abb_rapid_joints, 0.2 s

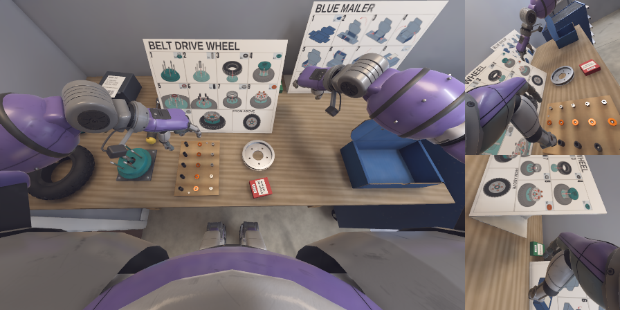R joints 52 60 -54 106 40 -45 -11, 523 -271 118, 42 -35 -84, 64 77 0, 47, tips 15 4 125, 15 89 126, 6 43 74, -10 40 66. L joints 40 70 -49 135 68 -50 -5, 310 142 132, 2 -4 -100, -47 88 -5, 50, tips 15 -2 124, 15 -91 126, 7 -43 74, -10 -40 66. Torso joints 524. Base. Head 0 66. Camera 82 0 537, 41 0 -91, 0 -100 0
T_ROB_R: MoveAbsJ [51.6,60.1,-54.2,106.2,40.1,-45.5,-11.3], vmax, fine, tool0;
T_ROB_R: g_MoveTo 46.9;
T_ROB_R: Set_thumb [15.2,4.4,124.9];
T_ROB_R: Set_index [15.2,89.1,125.6];
T_ROB_R: Set_middle [6.3,43.4,74.5];
T_ROB_R: Set_ring [-9.8,40.3,66.3];
T_ROB_L: MoveAbsJ [39.8,70.3,-49.0,135.2,68.1,-50.0,-5.1], vmax, fine, tool0;
T_ROB_L: g_MoveTo 49.6;
T_ROB_L: Set_thumb [14.8,-2.4,124.4];
T_ROB_L: Set_index [15.1,-90.9,125.8];
T_ROB_L: Set_middle [6.6,-43.1,74.0];
T_ROB_L: Set_ring [-10.1,-40.3,65.7];
Set_torso [524.0];
Set_base [0.0,0.0,0.0];
Set_head [-0.1,65.8];

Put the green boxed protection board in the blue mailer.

T_ROB_R: MoveAbsJ [57.4,53.6,-58.6,96.8,41.5,-44.2,-23.1], vmax, fine, tool0;
T_ROB_R: g_MoveTo 48.6;
T_ROB_R: Set_thumb [15.2,4.0,124.8];
T_ROB_R: Set_index [15.2,90.9,125.7];
T_ROB_R: Set_middle [6.3,43.4,74.2];
T_ROB_R: Set_ring [-9.8,40.6,65.5];
T_ROB_L: MoveAbsJ [39.8,70.3,-49.0,135.2,68.2,-49.9,-5.2], vmax, fine, tool0;
T_ROB_L: g_MoveTo 49.5;
T_ROB_L: Set_thumb [14.7,-2.5,124.4];
T_ROB_L: Set_index [15.2,-91.1,125.8];
T_ROB_L: Set_middle [6.5,-43.8,73.3];
T_ROB_L: Set_ring [-10.1,-40.7,65.3];
Set_base [-0.1,-0.1,0.0];
